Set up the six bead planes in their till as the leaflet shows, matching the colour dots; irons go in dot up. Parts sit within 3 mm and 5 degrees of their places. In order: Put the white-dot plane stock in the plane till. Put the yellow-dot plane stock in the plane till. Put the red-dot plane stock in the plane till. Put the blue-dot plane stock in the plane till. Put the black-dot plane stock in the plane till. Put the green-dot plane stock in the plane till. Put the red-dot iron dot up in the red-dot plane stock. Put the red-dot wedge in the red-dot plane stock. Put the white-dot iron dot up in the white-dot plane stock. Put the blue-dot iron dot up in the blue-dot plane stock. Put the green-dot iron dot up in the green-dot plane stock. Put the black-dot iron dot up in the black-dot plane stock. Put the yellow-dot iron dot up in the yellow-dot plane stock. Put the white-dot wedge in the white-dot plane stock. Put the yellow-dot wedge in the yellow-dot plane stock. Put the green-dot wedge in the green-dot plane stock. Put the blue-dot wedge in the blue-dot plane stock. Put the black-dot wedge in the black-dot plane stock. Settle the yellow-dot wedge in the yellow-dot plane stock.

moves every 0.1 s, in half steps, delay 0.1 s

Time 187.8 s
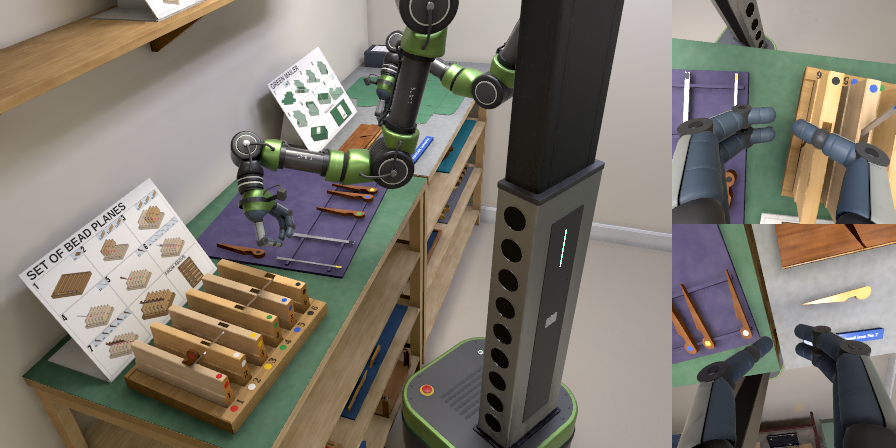C534 R527700700490599506549500587024t500479645i512520646m488520646e604662654 L458704543540591487463503407015t500517629i512484630m488484631e527668564

L570544614511494529500
L569550611513494530500
L567552610514496528500
L567554610514496528500
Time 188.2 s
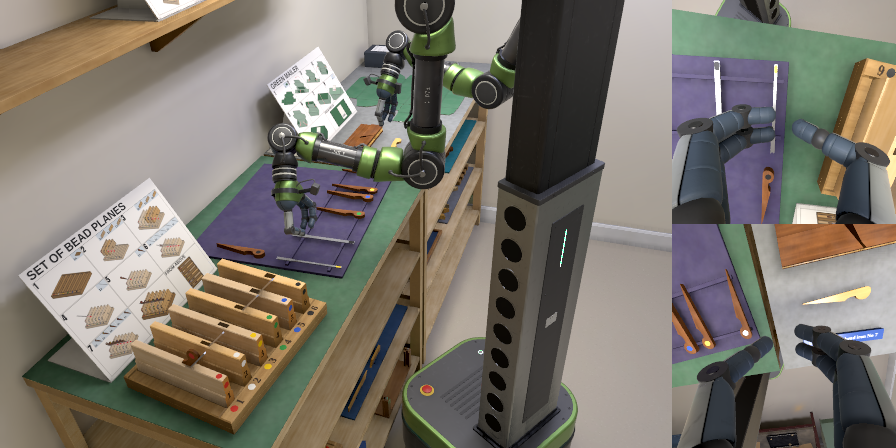C534 R527700700490599506549500587024t500479645i512520646m488520646e604662654 L468711561525597493464502407015t500517629i512484630m488484631e541669564

L566556608513496530500
L563560604512496527500
L557562593511496525500
L544568570510496517500
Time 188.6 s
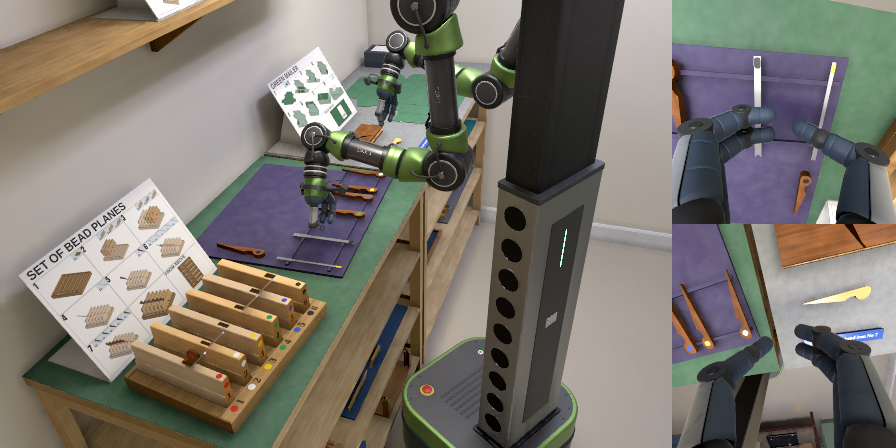C534 R527700700490599506549500587024t500479645i512520646m488520646e604662654 L479722582506600500466502406015t500517629i512484630m488484631e556668555

L527570543508498512500
L513552519
hold
hold
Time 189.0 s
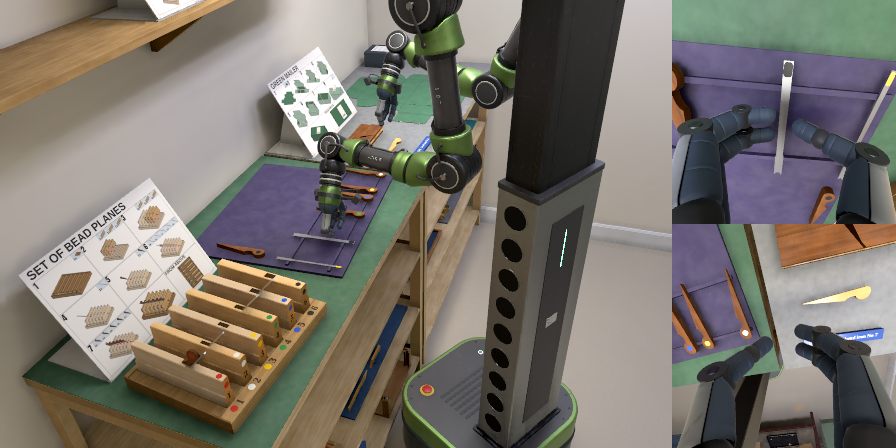C534 R527700700490599506549500587024t500479645i512520646m488520646e604662654 L483732588501600503466503406015t500517629i512484630m488484631e557667553

L503500499
hold
hold
L502518501
L502536501
